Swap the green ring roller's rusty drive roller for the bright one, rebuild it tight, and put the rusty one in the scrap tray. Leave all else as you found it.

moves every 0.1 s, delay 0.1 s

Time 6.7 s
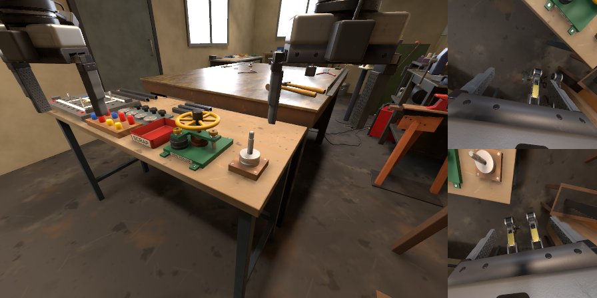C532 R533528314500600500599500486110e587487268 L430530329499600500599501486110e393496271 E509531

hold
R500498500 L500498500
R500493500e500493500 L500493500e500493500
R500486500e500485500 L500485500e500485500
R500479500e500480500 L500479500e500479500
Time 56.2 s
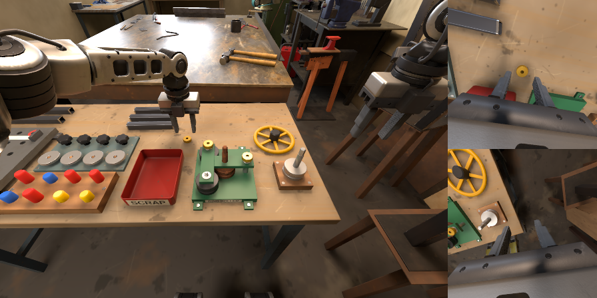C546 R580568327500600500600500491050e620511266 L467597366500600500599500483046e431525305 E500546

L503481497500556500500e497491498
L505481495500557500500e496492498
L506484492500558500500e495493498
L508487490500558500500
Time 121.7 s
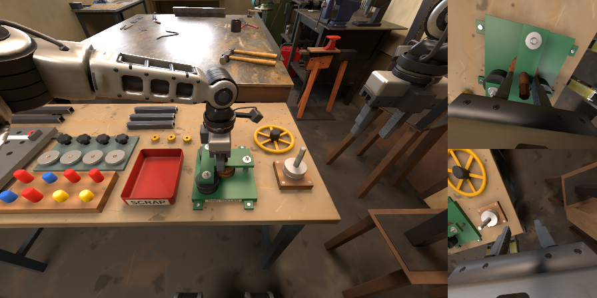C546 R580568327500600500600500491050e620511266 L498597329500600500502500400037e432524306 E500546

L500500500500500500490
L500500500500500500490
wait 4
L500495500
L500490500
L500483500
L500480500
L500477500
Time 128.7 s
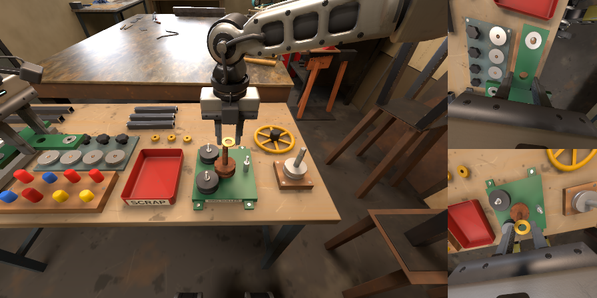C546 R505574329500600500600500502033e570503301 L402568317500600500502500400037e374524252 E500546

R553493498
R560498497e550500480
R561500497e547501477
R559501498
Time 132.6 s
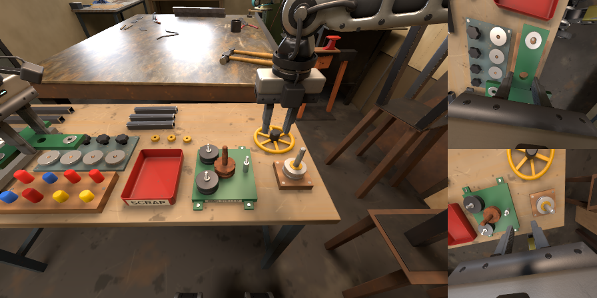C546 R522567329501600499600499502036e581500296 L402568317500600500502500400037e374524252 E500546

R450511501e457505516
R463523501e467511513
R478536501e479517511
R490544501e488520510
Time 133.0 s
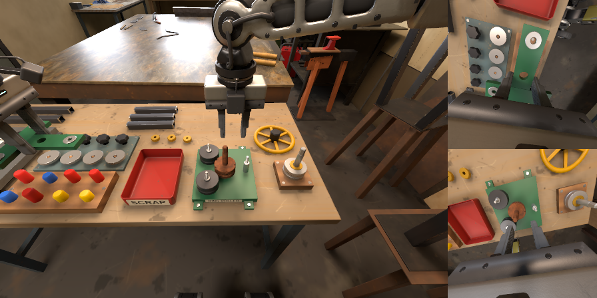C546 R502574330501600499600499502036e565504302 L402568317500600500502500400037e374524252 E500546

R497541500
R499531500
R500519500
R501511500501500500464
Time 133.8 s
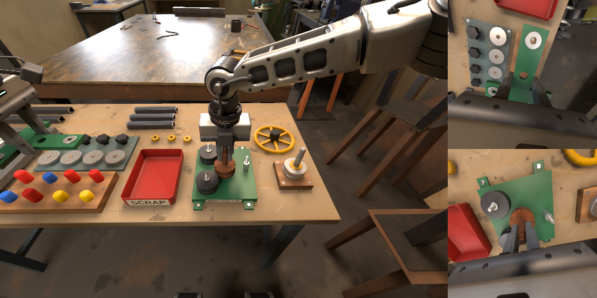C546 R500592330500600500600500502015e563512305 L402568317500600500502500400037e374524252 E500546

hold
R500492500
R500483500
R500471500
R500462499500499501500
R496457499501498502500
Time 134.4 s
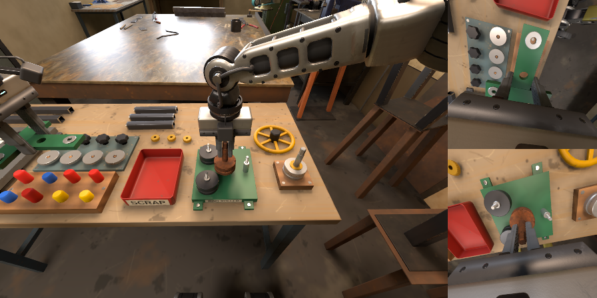C546 R500584330500600500600500502015e565507304 L402568317500600500502500400037e374524252 E500546

R490459499502496504500e501482493
R478467498503492506500e495487495
R465476496504488509500e488494499
R451487493505486510500e478500502
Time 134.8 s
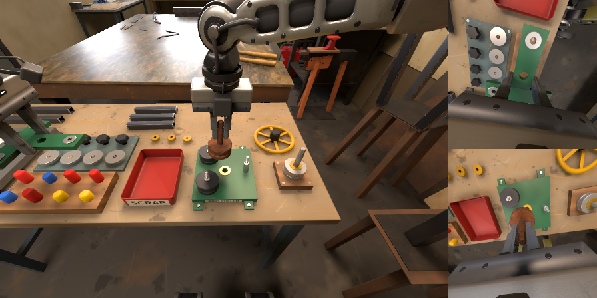C546 R493570329493600503599506512015e563502302 L402568317500600500502500400037e373524252 E500546

R443494492506486510500e470504503
R440498492507487510500e466507503
R443499493507487510500e467508502
R453508494507487510500e475511503
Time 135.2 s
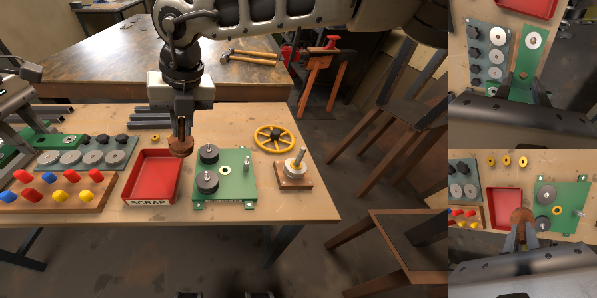C546 R469568326478597508593519532015e549505303 L402568317500600500502500400037e374524252 E500546

R465516496508487509500
R479521498509487509500
R489520499509488509500
R497513500507491507500
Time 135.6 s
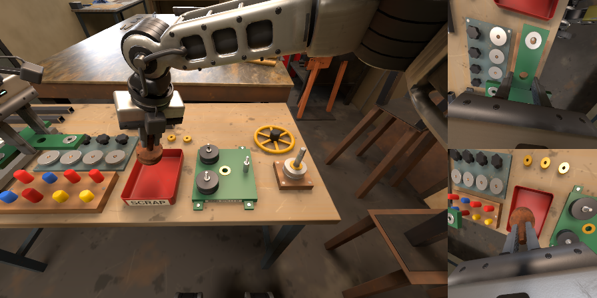C546 R456576324463592514581525552015e546511304 L402568317500600500502500400037e374524252 E500546

R500507500505493505500
R500501500503496503500
R501499500501499502500
hold
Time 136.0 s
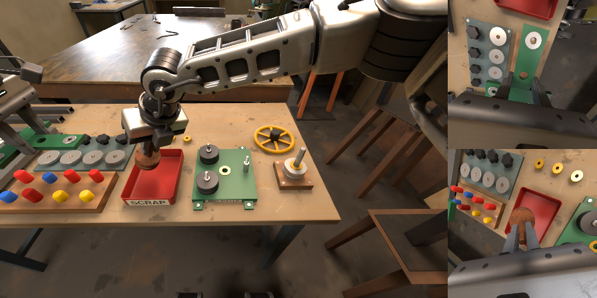C546 R455579324456589515575526561015e548513305 L402568317500600500502500400037e374524252 E500546

R501498500501500501500
hold
hold
hold
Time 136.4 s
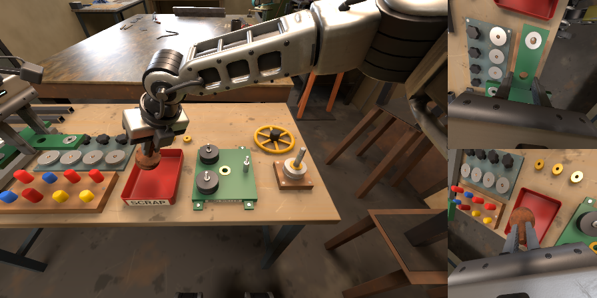C546 R455579324456588516575526561015e548513305 L402568317500600500502500400037e374524252 E500546

hold
R501497499
hold
R500496499
R500497499
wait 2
R501503499
R501511499
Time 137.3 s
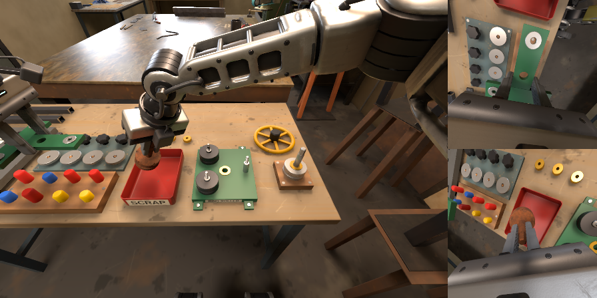C546 R455579324456588516575526561015e548513305 L402568317500600500502500400037e374524252 E500546

R501521499
R500526500
R500523500
R501515499
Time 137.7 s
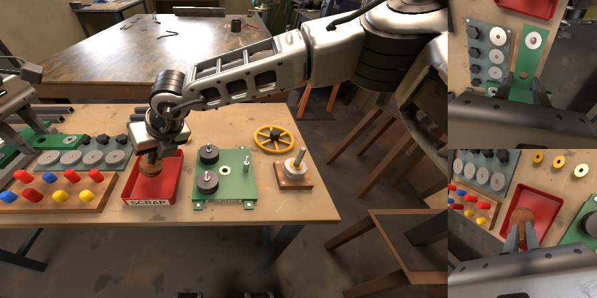C546 R455590324456588516575526561015e547518306 L402568317500600500502500400037e374524252 E500546

R501508499
R500506499500500500525
R500502500
hold
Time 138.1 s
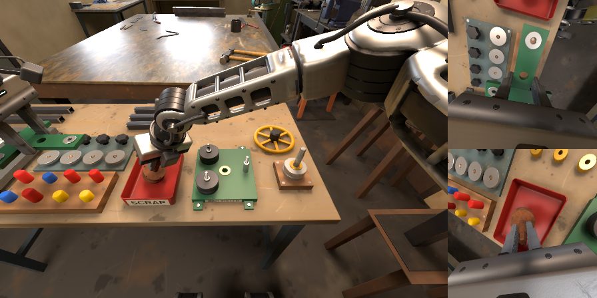C546 R455594324456588516575526561040e546520307 L402568317500600500502500400037e374524252 E500546

hold
hold
hold
hold
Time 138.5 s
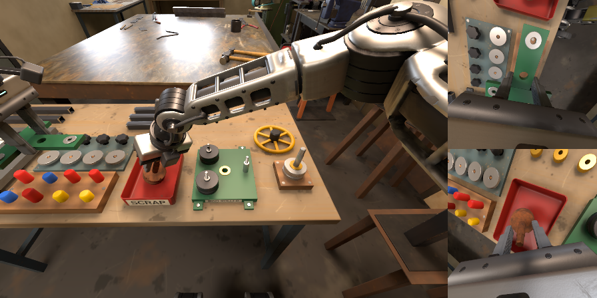C546 R455594324456588516575526561040e546520307 L402568317500600500502500400037e374524252 E500546

hold
R501501500
hold
hold
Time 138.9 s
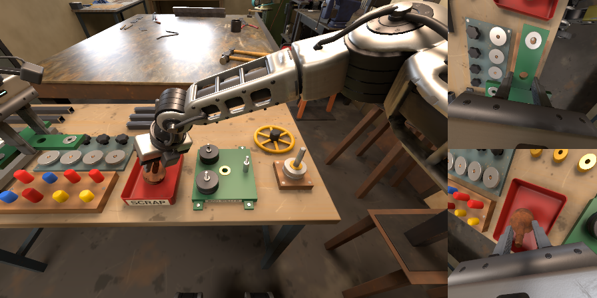C546 R455594324456588516575526561040e546520307 L402568317500600500502500400037e374524252 E500546

hold
R501498500
R503493499
R507486497e508486498
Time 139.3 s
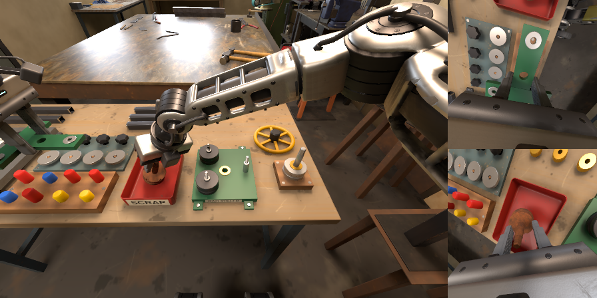C546 R455594324456588516575526561040e547520307 L402568317500600500502500400037e374524252 E500546

R512477495
R516469494500500500496
R523465494499502499500
R530465494498504498500
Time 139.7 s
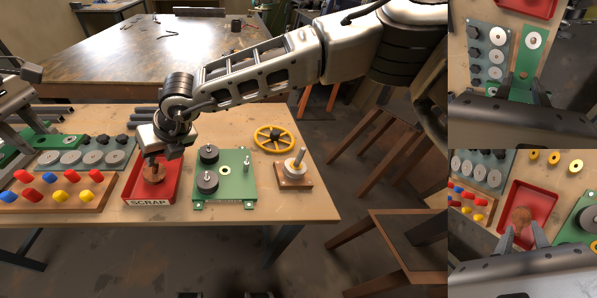C546 R461583322456588516575526560036e555510305 L402568317500600500502500400037e374524252 E500546

R538473496496507496500
R546484500495509494500
R553494503494509493500
R559500505494510493500e538492488
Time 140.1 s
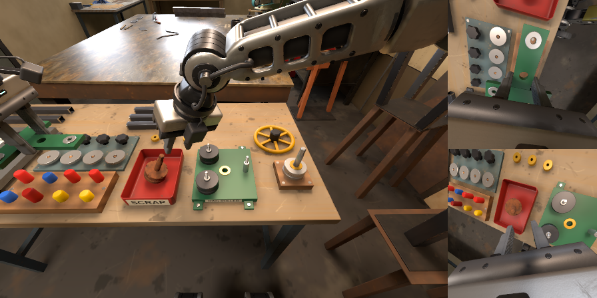C546 R479573322464592516583524550036e570505302 L402568317500600500502500400037e374524252 E500546

R562502506495510493500
R562502505495510493500
R562503505494510492500
R562503506494510492500
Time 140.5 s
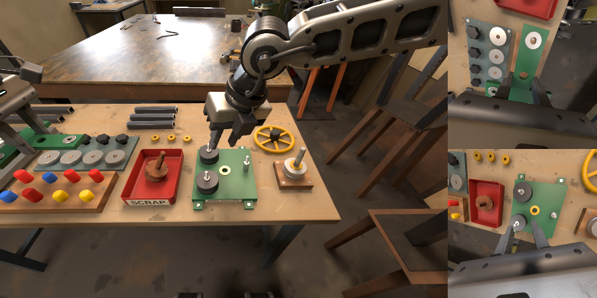C546 R505574324475596513592519535036e587504295 L402568317500600500502500400037e373524252 E500546

R561503505495510493500e533500480
R561503505495510493500
R559502505495510493500
R554503504494510493500
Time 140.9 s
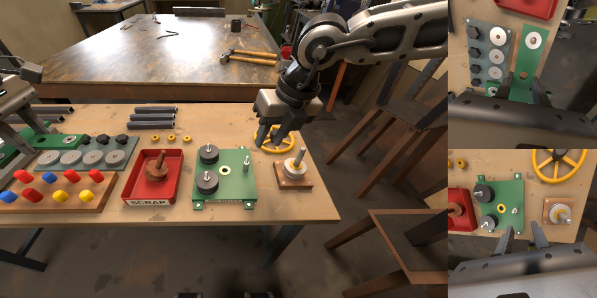C546 R531575327487599508597511520036e601505287 L402568317500600500502500400037e374524252 E500546

R542502503495510492500
R529501502495510493500
R517500501496507495500e498495499
R510500500498504496500e497495500
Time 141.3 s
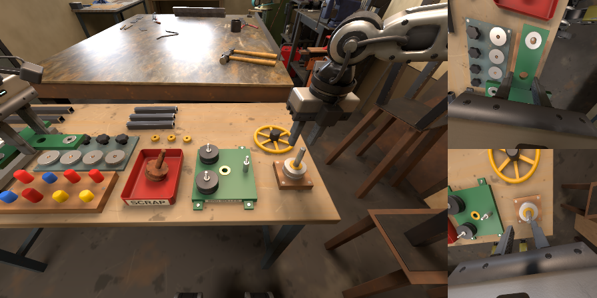C546 R547576328497600501600503505036e605505284 L402568317500600500502500400037e374524252 E500546

R504500500499502498500
hold
R500500500
hold
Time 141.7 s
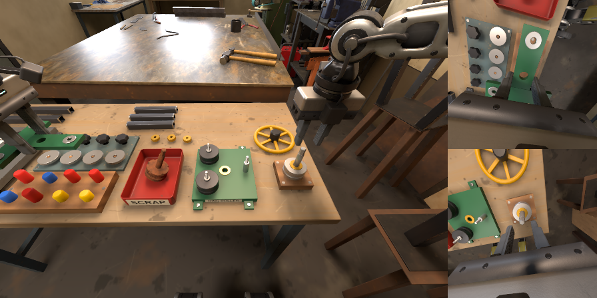C546 R549576328500600499600500503036e604505284 L402568317500600500502500400037e374524252 E500546

R500501500
R500506501
R500513501
R500524500
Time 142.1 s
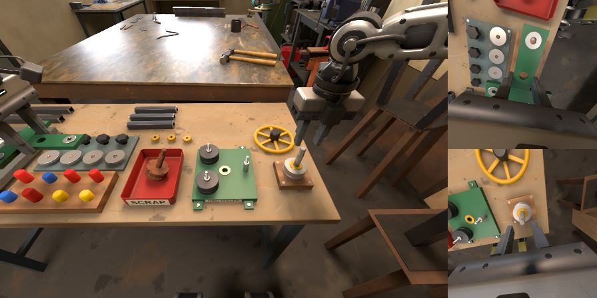C546 R549577329500600500600500503036e604506285 L402568317500600500502500400037e374524252 E500546

R501531500
R501528500
R500521500
R500513499
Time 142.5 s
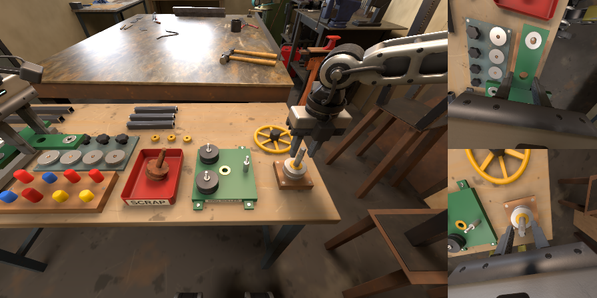C546 R549589329500600499600500503036e604511287 L402568317500600500502500400037e374524252 E500546

R500507500
R500503500
Re498496500
hold
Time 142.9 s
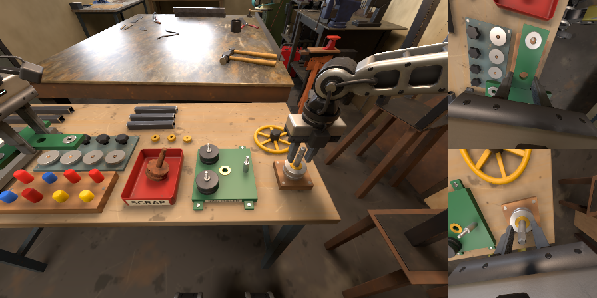C546 R549592329500600500600500503036e603511288 L402568317500600500502500400037e374524252 E500546

R500499499500500500464
hold
hold
hold
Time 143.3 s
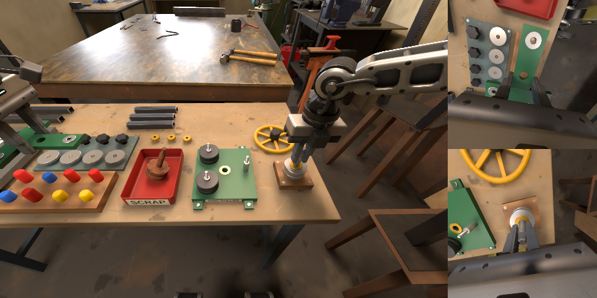C546 R549592328500600499600500503015e603511288 L402568317500600500502500400037e374524252 E500546

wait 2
R500492500
R501483500
R500469501501500500500
R498459500501498500500
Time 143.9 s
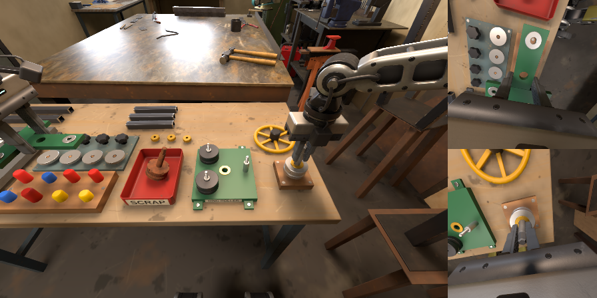C546 R549588328500600499600500503015e604509286 L402568317500600500502500400037e373524252 E500546

R493455500501494500500
R487458500500491500500
R475468501500488500500e483484507
R462479502500487500500e473486515
